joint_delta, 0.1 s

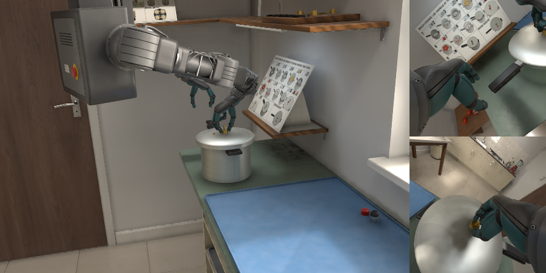R joints 71 -6 -88 36 108 -95 -119, 505 52 200, -1 0 -100, -94 35 1, 18, tips 15 32 123, 24 67 125, 6 65 124, -10 41 60. L joints 46 66 -59 99 72 -46 0, 565 324 245, 1 0 -100, -87 49 -1, 60, tips 15 -9 124, 21 -84 125, 4 -84 125, -12 -85 122. Torso joints 564. Base. Camera -391 -1279 687, 49 82 -31, 85 -53 -6

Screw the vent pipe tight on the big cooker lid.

R478622525685506654757485t501514496i499490498m500493497r500501497 L501500500501500499500499t500500500i500499500m500500500r500500499 B500500500
